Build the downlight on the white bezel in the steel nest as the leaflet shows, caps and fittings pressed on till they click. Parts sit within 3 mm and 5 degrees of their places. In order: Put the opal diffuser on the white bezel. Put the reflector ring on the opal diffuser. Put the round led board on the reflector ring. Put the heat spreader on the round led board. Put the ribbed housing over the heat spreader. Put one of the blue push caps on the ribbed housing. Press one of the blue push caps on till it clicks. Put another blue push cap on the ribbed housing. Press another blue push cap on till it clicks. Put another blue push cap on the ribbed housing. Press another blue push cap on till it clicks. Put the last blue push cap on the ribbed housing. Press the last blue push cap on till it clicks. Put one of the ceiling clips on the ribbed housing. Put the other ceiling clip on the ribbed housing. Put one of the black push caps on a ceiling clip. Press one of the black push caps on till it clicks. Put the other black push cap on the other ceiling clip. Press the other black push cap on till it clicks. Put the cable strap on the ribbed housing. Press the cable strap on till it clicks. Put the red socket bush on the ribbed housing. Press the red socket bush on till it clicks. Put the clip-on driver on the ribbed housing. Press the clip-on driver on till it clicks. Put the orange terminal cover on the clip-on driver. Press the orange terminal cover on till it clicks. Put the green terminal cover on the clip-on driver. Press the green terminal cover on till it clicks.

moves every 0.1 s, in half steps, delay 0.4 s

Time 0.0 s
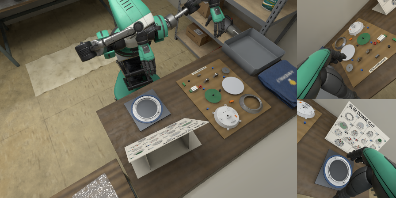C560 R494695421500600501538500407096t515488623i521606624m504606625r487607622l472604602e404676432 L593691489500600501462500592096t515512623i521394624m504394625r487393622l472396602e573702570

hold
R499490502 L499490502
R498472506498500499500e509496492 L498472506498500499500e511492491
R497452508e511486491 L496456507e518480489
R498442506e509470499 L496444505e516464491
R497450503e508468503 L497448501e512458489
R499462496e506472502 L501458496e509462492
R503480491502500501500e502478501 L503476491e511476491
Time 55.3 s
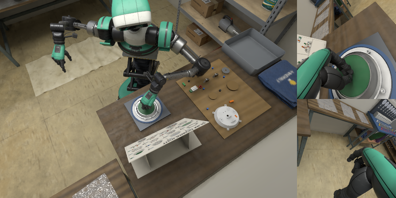C560 R363710438500600500484500401055t515499625i515594625m506543574r490540566l478539560e346704532 L488750384503600500571498571010t515466624i525443626m506439625r490458561l479459555e576723440

Lr500499501
L500492500l500500501
L500486500
L500476500
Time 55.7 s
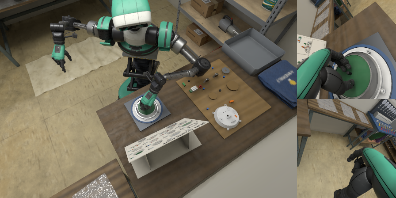C560 R363710438500600500484500401055t515499625i515594625m506543574r490540566l478539560e346704532 L488750384503600500571498571026t515473624i524432626m506432625r490460565l479460558e576723440

L499472502
L499474502
L500482500
hold
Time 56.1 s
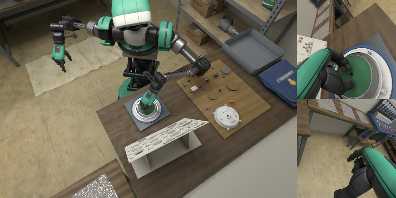C560 R363710438500600500484500401055t515499625i515594625m506543574r490540566l478539560e346705532 L488747384503600500571498571026t515474624i524433625m507433625r490460566l479460559e575722440

hold
hold
hold
hold
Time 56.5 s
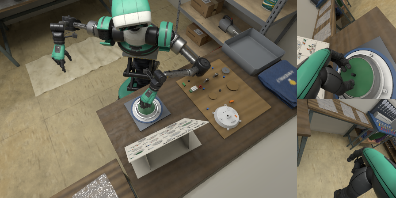C560 R363710438500600500484500401055t515499625i515594625m506543574r490540566l478539560e346704532 L488743384503600500571498571026t515474624i524433625m507433625r490460566l479460559e575721439

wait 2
L501486503
L505470504
L523456514
L544456526t500503500i500497500m500497500
L573468540t500509500i500491500m500491500
L596484552502502501500t500514500i500486500m500486500
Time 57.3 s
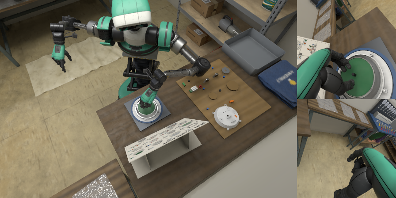C560 R363710438500600500484500401055t515499625i515594625m506543574r490540566l478539560e346705532 L489741384503600500571498571026t515474624i524433625m507433625r490460566l479460559e575721438

L613496560502504501500t500517500i500484500m500484500
L618500563502506501500
L620502564502506501500t500507500e545370678
L620502564502506501500e514384676
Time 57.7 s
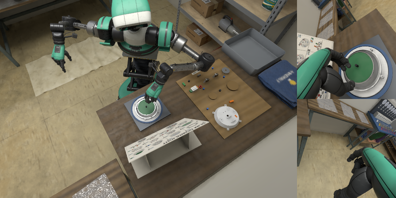C560 R363710438500600500484500401055t515499625i515594625m506543574r490540566l478539560e346705532 L502734392503600499571498570042t515481624i524425626m507424625r490460566l479460559e586714450

L620502562501506503500e491420662
L620502562501506503500e479454643
L621502560e473482624
L621502560502506501500
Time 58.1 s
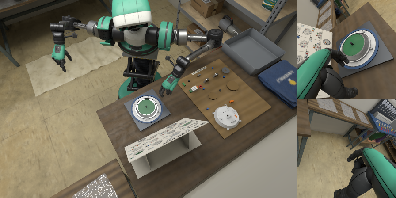C560 R363710438500600500484500401055t515499625i515594625m506543574r490540566l478539560e346704532 L526734405503600500574498567065t515493624i524414625m507414625r490460566l479460559e596691485

L620504562502508501500
L622502563502508501500
L622504563502506501500
L622504563500506500500
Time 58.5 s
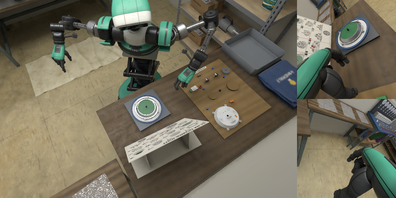C560 R363710438500600500484500401055t515499625i515594625m506543574r490540566l478539560e346705532 L551735418502600500577499564065t515494624i524414625m507414625r490460566l479460559e591685512

L622504563500506500500
L622504563503506499500
L624504564503506499500
L624504564503508499500
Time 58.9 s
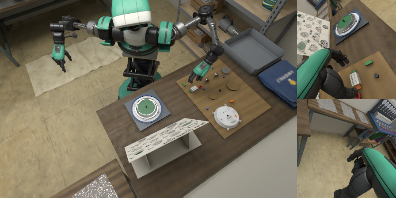C560 R363710438500600500484500401055t515499625i515594625m506543574r490540566l478539560e346704532 L575735431501600499580500561065t515494624i524414625m507414625r490460566l479460559e586689525

L624504564502508501500
L622506563503506499500
L620512562503506499500
L613522560503506499500
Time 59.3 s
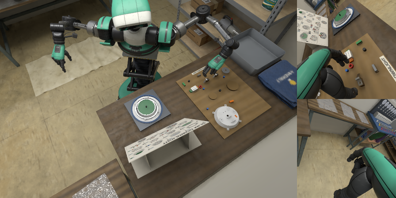C560 R363710438500600500484500401055t515499625i515594625m506543574r490540566l478539560e346704532 L600735444501600499582500557065t515494624i524414625m507414625r490460566l479460559e584691528

L589542547501506498500
L562558534501506498500
L534560518503506499500
L514552507503504499500
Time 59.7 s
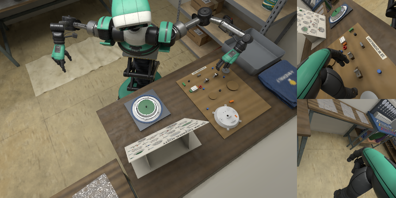C560 R363710438500600500484500401055t515499625i515594625m506543574r490540566l478539560e346704532 L624737457500600500585500553065t515494624i524414625m507414625r490460566l479460559e588693523

L502534501
L499518502
hold
hold
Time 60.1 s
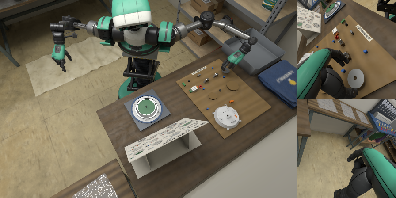C560 R363710438500600500484500401055t515499625i515594625m506543574r490540566l478539560e346705532 L632749461500600500586500550065t515494624i524414625m507414625r490460566l479460559e590697519

hold
L503506499
L503514499
L501520498500502500500
L500522500
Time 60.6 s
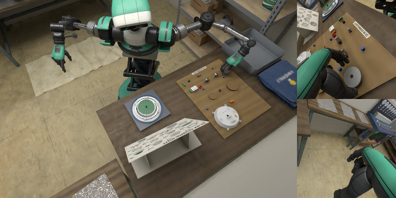C560 R363710438500600500484500401055t515499625i515594625m506543574r490540566l478539560e346704532 L632751462500600500586500550065t515494624i524414625m507414625r490460566l479460559e590698520

L500518500
L500512500
hold
hold
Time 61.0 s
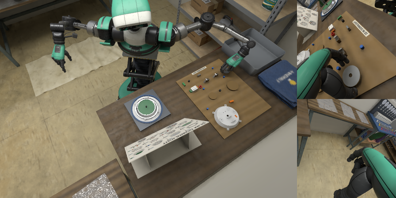C560 R363710438500600500484500401055t515499625i515594625m506543574r490540566l478539560e346704532 L632754461500600500587499550065t515494624i524414625m507414625r490460566l479460559e591699519

Lt500495500i500503500m500503500
Lt500493500i500505500m500505500
Lm500505500
Lt500495500i500505500m500505500
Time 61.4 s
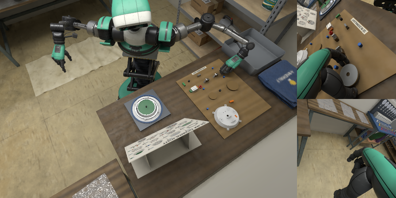C560 R363710438500600500484500401055t515499625i515594625m506543574r490540566l478539560e346704532 L632756461500600500587499550065t515493624i524414625m507414625r490460566l479460559e591699519

Lt500496500i500505500m500505500
L500500500t500496500i500505500m500505500
Lt500499500i500501500m500501500
Lt500494499i499501499m500502499r500500499l500500499
Lt500489499i499503500m500503499r500500497l500500497
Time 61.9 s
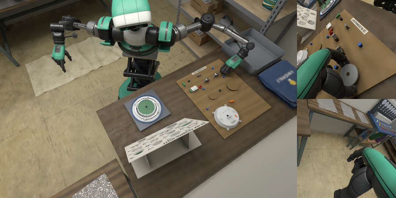C560 R363710438500600500484500401055t515499625i515594625m506543574r490540566l478539560e346704532 L632756461500600500587499549053t515487624i524419626m507419625r490460566l479460559e591699519

Lt501488499i499505500m500505499l501500497
Lt501488499i500507500m500506499r500500497
Lm500507499r500500497l501499498
Ll500500498
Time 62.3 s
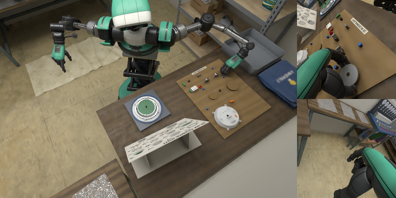C560 R363710438500600500484500401055t515499625i515594625m506543574r490540566l478539560e346704532 L633756461500600500587499550050t515486624i524420625m507421625r490460565l478460558e591699519

Lr500500497l500500498
Lr500500497l500500498
L500498500
L500484500r499499497l500499498
L500468500
L492448497e496476505
